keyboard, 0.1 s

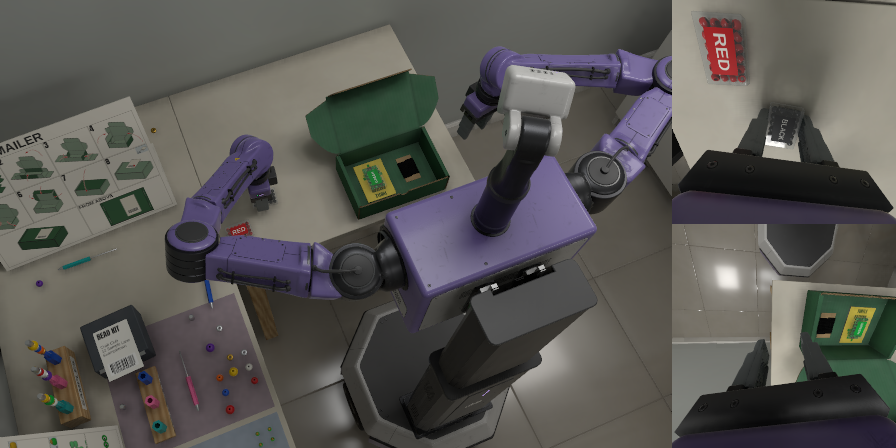R 321 1367 851, -13 99 -6, -80 -14 -59, 45. L -179 1506 736, 0 100 0, -25 0 97, 42. Base. Camera 2321, 0 91 40, 100 0 0

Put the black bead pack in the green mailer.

L> r12 x10
